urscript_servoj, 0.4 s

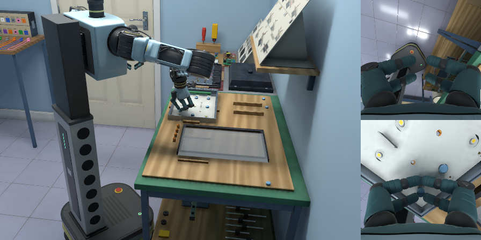R joints 77 55 -110 124 -123 68 -12, 377 -180 40, 14 0 -99, -1 -100 0, 0, tips 19 -6 108, 19 7 108, -19 11 108, -19 -12 108. L joints 81 77 -98 125 -102 78 19, 373 290 113, 0 0 -100, 86 -51 0, 15, tips 19 16 109, 19 -15 109, -19 -15 109, -19 16 109. Torso joints 735. Base. Camera -547 -1335 777, 54 69 -47, 79 -61 2
servoj([1.3465, 0.9578, -1.9122, 2.1594, -2.1427, 1.1869, -0.2061]) # right
rq_move(255) # right
set_thumb([0.019, -0.006, 0.108]) # right
set_index([0.019, 0.007, 0.108]) # right
set_middle([-0.019, 0.011, 0.108]) # right
set_ring([-0.019, -0.012, 0.108]) # right
servoj([1.4083, 1.3425, -1.7043, 2.1858, -1.7751, 1.3544, 0.3284]) # left
rq_move(222) # left
set_thumb([0.019, 0.016, 0.109]) # left
set_index([0.019, -0.015, 0.109]) # left
set_middle([-0.019, -0.015, 0.109]) # left
set_ring([-0.019, 0.016, 0.109]) # left
set_torso([0.735])
set_base([0.000, 0.000, 0.0000])

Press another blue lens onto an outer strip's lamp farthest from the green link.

servoj([1.3371, 0.9492, -1.9162, 2.1523, -2.1486, 1.1801, -0.2095]) # right
rq_move(254) # right
set_thumb([0.019, -0.006, 0.107]) # right
set_index([0.019, 0.006, 0.107]) # right
set_middle([-0.019, 0.009, 0.107]) # right
set_ring([-0.019, -0.010, 0.107]) # right
rq_move(221) # left
set_middle([-0.019, -0.016, 0.109]) # left
